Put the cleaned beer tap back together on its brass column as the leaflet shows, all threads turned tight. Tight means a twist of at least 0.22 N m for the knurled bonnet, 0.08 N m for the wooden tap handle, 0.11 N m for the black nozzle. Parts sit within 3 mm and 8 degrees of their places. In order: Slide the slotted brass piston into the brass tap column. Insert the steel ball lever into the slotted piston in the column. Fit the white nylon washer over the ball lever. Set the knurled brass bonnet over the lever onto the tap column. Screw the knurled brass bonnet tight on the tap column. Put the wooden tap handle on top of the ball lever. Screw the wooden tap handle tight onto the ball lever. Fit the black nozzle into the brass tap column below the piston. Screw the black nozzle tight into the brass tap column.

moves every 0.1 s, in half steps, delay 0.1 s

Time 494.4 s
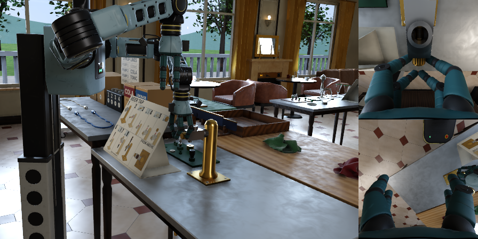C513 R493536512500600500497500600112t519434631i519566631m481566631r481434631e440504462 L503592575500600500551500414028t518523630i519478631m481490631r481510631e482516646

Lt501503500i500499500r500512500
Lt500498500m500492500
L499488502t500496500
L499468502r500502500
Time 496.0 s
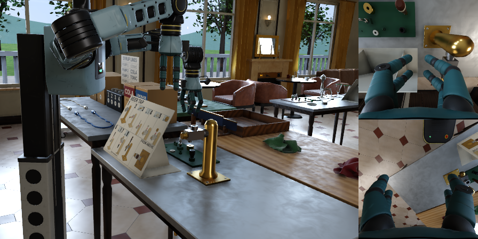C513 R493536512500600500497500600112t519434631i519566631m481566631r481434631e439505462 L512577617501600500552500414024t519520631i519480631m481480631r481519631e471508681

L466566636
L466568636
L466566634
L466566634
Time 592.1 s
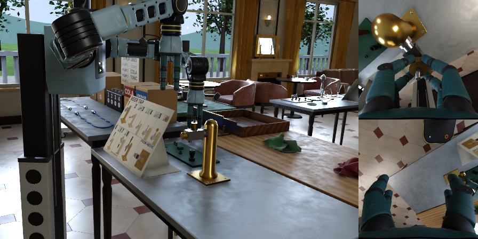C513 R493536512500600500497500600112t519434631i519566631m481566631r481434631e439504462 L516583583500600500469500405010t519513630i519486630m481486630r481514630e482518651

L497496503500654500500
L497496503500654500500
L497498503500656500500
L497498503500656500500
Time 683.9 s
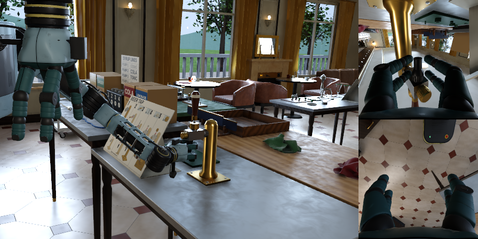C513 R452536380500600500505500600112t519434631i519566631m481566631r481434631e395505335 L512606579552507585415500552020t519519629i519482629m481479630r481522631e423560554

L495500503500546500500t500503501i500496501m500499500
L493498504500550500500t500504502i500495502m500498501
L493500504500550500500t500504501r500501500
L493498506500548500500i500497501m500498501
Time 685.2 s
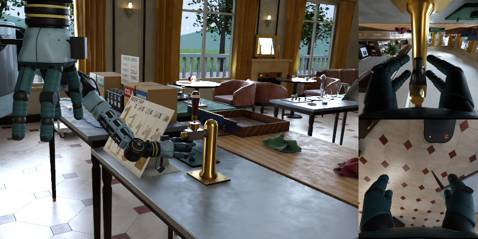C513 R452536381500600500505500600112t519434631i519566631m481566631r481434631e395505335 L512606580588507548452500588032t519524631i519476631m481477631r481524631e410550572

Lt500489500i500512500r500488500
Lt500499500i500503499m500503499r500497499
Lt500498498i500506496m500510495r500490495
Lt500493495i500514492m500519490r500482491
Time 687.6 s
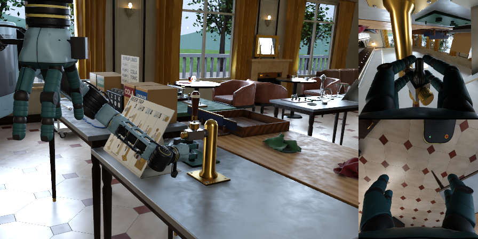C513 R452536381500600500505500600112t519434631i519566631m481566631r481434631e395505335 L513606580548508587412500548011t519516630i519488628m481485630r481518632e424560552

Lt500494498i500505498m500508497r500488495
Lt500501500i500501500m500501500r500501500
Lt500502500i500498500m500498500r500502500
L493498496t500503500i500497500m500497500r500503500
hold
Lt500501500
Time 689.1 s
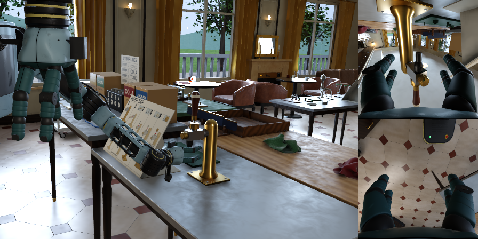C513 R452536380500600500505500600112t519434631i519566631m481566631r481434631e395504335 L506606567548507588412500548108t519562632i519438632m481438632r481563631e422563551

L458498429e498510486
L470500450m500499500
L482500472
L491500490
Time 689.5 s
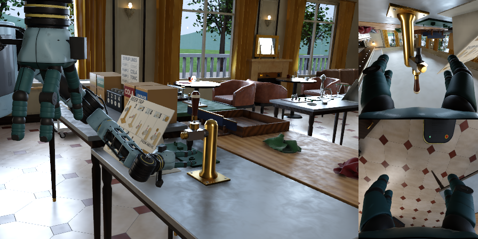C513 R452536380500600500505500600112t519434631i519566631m481566631r481434631e395504335 L499606555548507588412500548112t519566631i519434631m481434631r481566631e421564550

hold
hold
hold
hold
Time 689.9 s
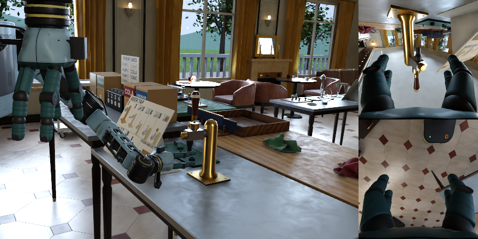C513 R452536380500600500505500600112t519434631i519566631m481566631r481434631e395504335 L499606555547507588412500547112t519566631i519434631m481434631r481566631e421565549

hold
L498500501
hold
hold
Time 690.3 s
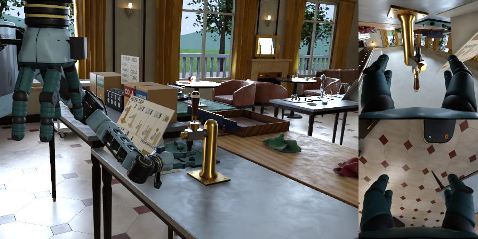C513 R452536380500600500505500600112t519434631i519566631m481566631r481434631e395504335 L499606555547507588412500547112t519566631i519434631m481434631r481566631e421565549

hold
hold
hold
hold
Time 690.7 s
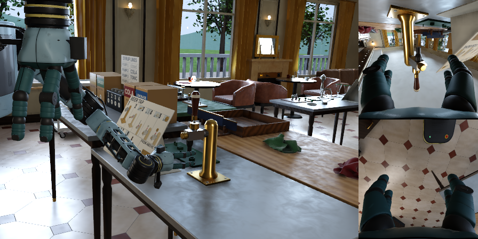C513 R452536380500600500505500600112t519434631i519566631m481566631r481434631e395504335 L499606555547507588412500547112t519566631i519434631m481434631r481566631e421565549

done
